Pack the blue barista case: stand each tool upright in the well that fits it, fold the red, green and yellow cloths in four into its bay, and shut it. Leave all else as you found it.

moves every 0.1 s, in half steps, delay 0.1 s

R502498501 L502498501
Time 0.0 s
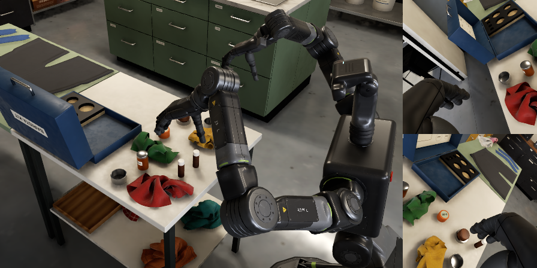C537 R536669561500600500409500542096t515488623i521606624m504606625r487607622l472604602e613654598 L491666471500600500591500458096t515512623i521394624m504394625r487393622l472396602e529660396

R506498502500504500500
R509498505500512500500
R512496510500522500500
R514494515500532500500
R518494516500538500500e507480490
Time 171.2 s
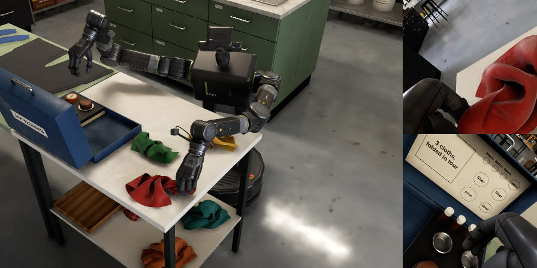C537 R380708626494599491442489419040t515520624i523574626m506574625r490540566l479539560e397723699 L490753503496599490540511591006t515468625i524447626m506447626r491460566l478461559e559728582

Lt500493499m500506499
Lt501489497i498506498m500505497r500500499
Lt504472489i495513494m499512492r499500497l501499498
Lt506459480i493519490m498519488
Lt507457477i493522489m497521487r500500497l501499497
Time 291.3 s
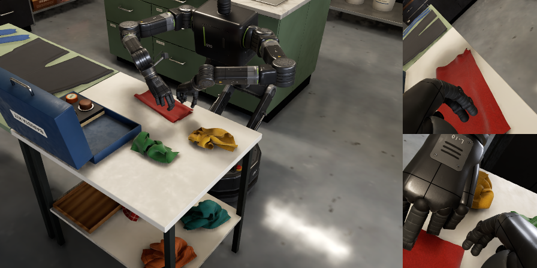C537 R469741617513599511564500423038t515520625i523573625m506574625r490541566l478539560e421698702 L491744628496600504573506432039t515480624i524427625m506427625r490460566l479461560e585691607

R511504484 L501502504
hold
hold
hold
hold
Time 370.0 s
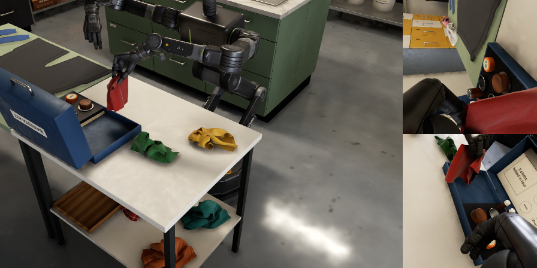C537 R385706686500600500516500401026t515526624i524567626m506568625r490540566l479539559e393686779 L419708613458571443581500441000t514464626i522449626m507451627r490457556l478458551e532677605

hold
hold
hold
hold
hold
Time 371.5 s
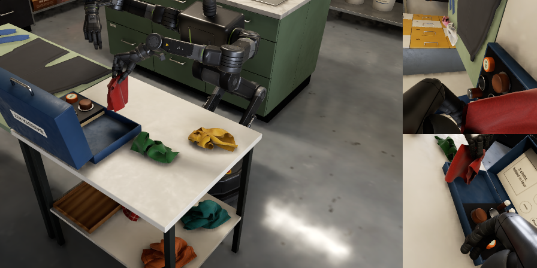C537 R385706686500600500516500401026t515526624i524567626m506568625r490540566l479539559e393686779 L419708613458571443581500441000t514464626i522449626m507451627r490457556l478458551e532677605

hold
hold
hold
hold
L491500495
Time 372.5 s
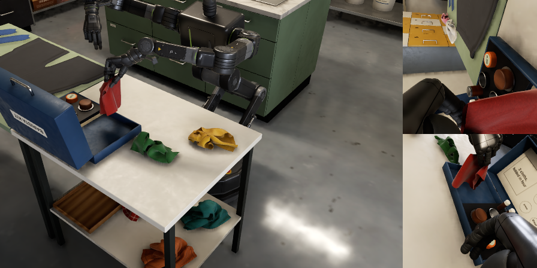C537 R385706686500600500516500401026t515526624i524567626m506568625r490540566l479539559e393686779 L410711608459571443581500441000t514464626i522449626m507451627r490457556l478458551e526679607

L444516471
L446514472
L453518476499498502500
L464522481
L481530488e475518516
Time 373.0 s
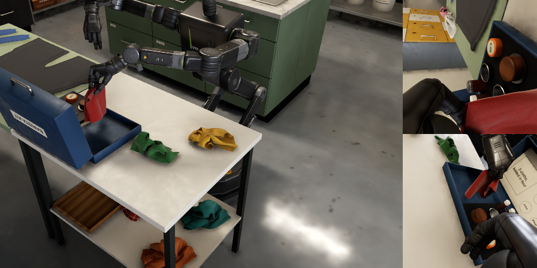C537 R385706686500600500516500401026t515526624i524567626m506568625r490540566l479539559e393686779 L395716601459571443581500442000t514464626i522449626m507451627r490457556l478458551e512685613

L495536494e490516505
L502538501e498518499
L506540500e503522497
L512534495
L518526489501500502500
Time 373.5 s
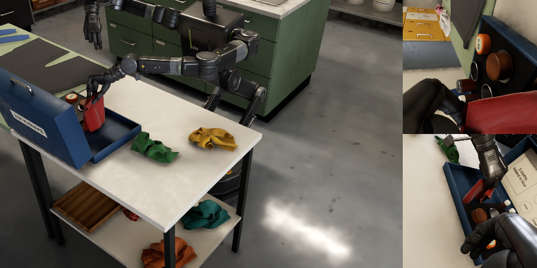C537 R385706686500600500516500401026t515526624i524567626m506568625r490540566l479539559e393686779 L394726600459571442581500442000t514464626i522449626m507451627r490457556l478458551e510690614

L523522486
L525522484501500502500
L525522484
L525522484501500502500
L525520484501500502500
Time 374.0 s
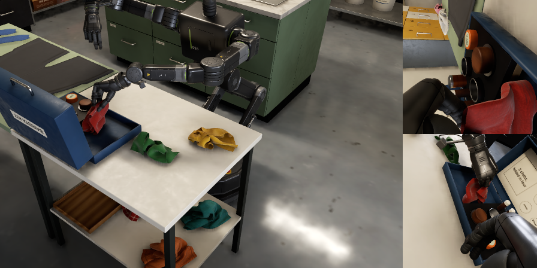C537 R385706686500600500516500401026t515526624i524567626m506568625r490540566l479539559e393686779 L399733596458571443581502442000t514464626i522449626m507451627r490457556l478458551e515694610

L527522485
L527522485501500502500
L526522483503500503500
L526522483
L525522484
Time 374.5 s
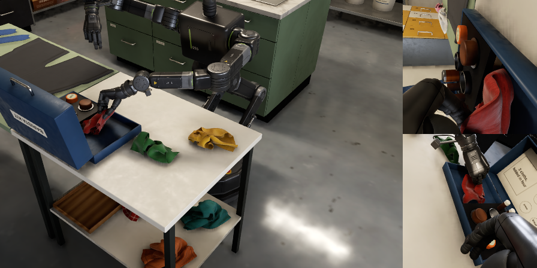C537 R385706686500600500516500401026t515526624i524567626m506568625r490540566l479539559e393686779 L405739592456571444581505442000t514464626i522449626m507451627r490457556l478458551e522698607

L525520484501500502500e519510491
L525522484e521510492
L525522484501500502500
L525522484501500502500
L526520483501500502500
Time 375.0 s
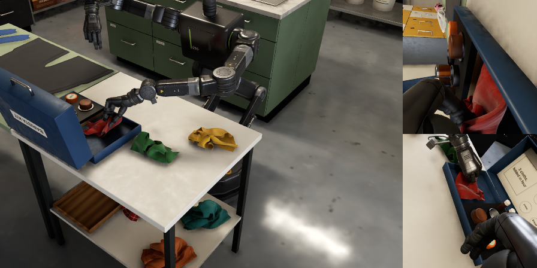C537 R385706686500600500516500401026t515526624i524567626m506568625r490540566l479539559e393686779 L411745588455570445581507442000t514464626i522449626m507451627r490457556l478458551e528702604

L523520484501502502500
L520518487
L515512492501500502500
L509506496
hold
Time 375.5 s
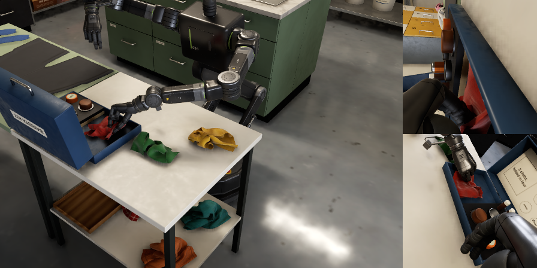C537 R385706686500600500516500401026t515526624i524567626m506568625r490540566l479539559e393686779 L415750585453570446581509442000t514464626i522449626m507451627r490457556l478458551e533706603

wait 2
L504498499
L507496498t503477491i499509496m499507494r500501502l500501501
L509496496t501495497i502495500m500494498r500501504l501502505
L509496496t500507499i502486500m499484500r500502508l501502506
L507498498t500510499i501487499m499485500r500501505
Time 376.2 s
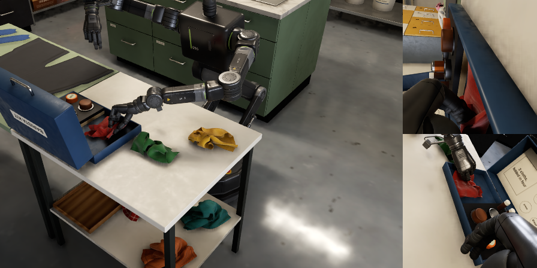C537 R385706686500600500516500401026t515526624i524567626m506568625r490540566l479539559e393686779 L416750584453570446581509442001t515463625i523447626m507448625r490458558l478459553e534706603

L507498498t500511500i501488499m499489500
L507496498t500505500i500495500m500496500r500500502l500500502
L507496498t500501500i500499500
L507496498m500501500r500500502l500500502
L507496498m500501500
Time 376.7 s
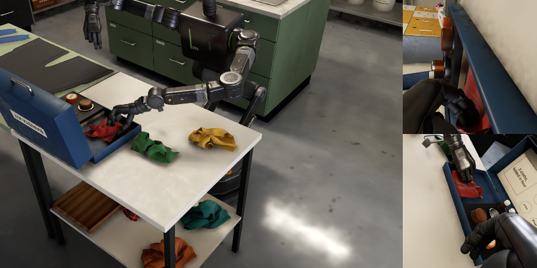C537 R385706686500600500516500401026t515526624i524567626m506568625r490540566l479539559e393686779 L417750583453570446581509442026t515473624i524433625m506433626r490459564l478460558e535706602

Lr500501501
L504498499r500501501
hold
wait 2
L502492501501500498500t500506500i500494500m500494500
L504484501501498498500
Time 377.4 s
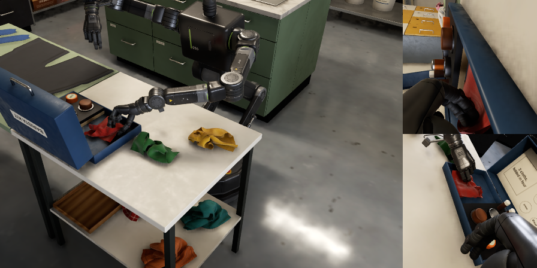C537 R385706686500600500516500401026t515526624i524567626m506568625r490540566l479539559e393686779 L418750583453570446581509442024t515473624i524433625m506434625r490460566l478460559e535706602

L504476501501498496500
L506474502502498494500
L506470502502498494500
L506468502504496495500
L506468500506494495500
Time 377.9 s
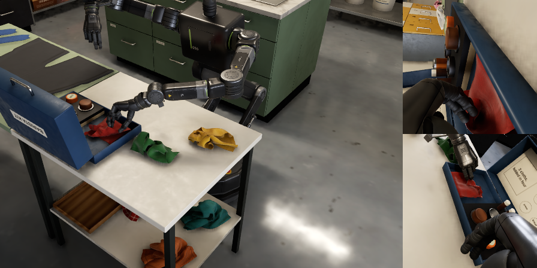C537 R385706686500600500516500401026t515526624i524567626m506568625r490540566l479539559e393686779 L419745583457573446582506443036t515479624i524427625m506428626r490460566l478460559e535702602

L507464498510492495500e494472500
L509460496514488494500
L512454495519486493500
L514454496521484493500
L512454495521484493500
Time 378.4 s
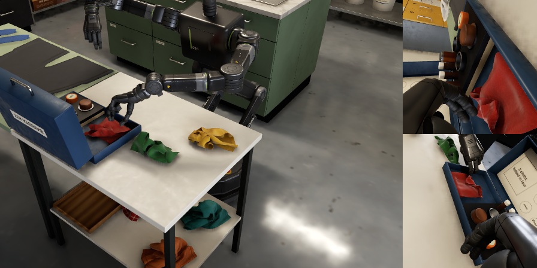C537 R385706686500600500516500401026t515526624i524567626m506568625r490540566l479539559e393686779 L420736582465580451587507451036t515479624i524427625m506428626r490460566l478460559e534696602

L512456493519484491500
L512454493521484492500
L512454495521484493500
L512456495519484493500
L510462495516488494500
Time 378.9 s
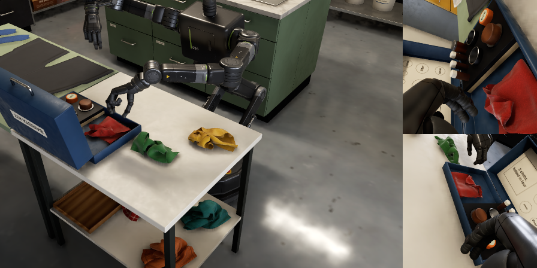C537 R385706686500600500516500401026t515526624i524567626m506568625r490540566l479539559e393686779 L423726581477590463593509465036t515479624i524427625m506428626r490460566l478460559e532689603

L507472496512490495500
L506486500
hold
hold
hold
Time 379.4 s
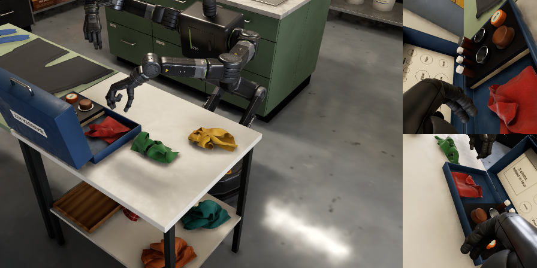C537 R385706686500600500516500401026t515526624i524567626m506568625r490540566l479539559e393686779 L425720581483594469596508473036t515479624i524427625m506428626r490460566l478460559e531686603

L496506501504498501500t500501500i500499500m500499500e489498503
L489516503509496498500
L479530507513494498500
L473538507516494496500
L471544508518492497500
L471542508518492497500
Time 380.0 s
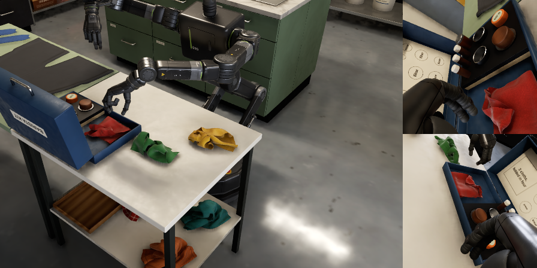C537 R385706686500600500516500401026t515526624i524567626m506568625r490540566l479539559e393687779 L421726582486596477597509477038t515479624i524427625m506427626r490460566l478460559e525688605

L471542508518492497500
L471542508516492496500
L475540507513494498500
L482534505509494498500
L493530504
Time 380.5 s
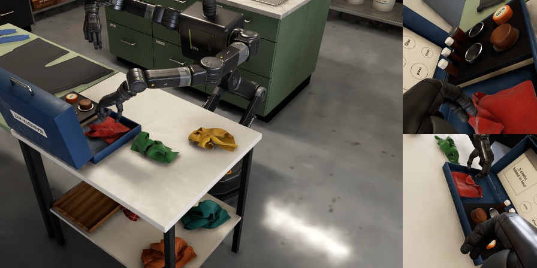C537 R385706686500600500516500401026t515526624i524567626m506568625r490540566l479539559e393686779 L413738584490599490599508485038t515479624i524427625m506427626r490460566l478460559e513695612

L497526503502498501500
L499524502
L499524504
L499524504
L499522502
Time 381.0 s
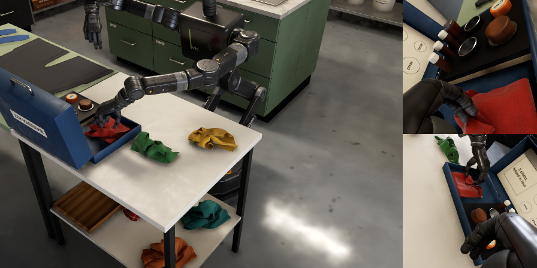C537 R385705686500600500516500401026t515526624i524567626m506568625r490540566l479539559e393686779 L411745585491599493599508487038t515479624i524427625m506427626r490460566l478460559e510699614

L499518502
L500512500
L502506501
hold
hold
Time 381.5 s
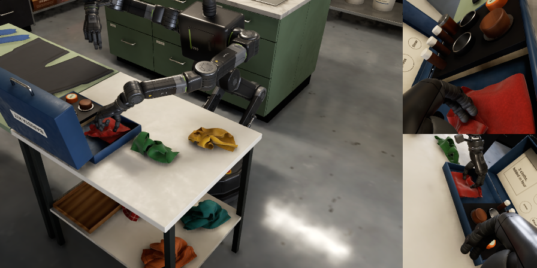C537 R385706686500600500516500401026t515526624i524567626m506568625r490540566l479539559e393686779 L410750585490599493599509487038t515479624i524427625m506427626r490460566l478460559e509702615

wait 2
Lt500495500i500504500m500505500
hold
Li500504500m500505500
Lt500497500i500504500m500506500
Lt500497500i500504500
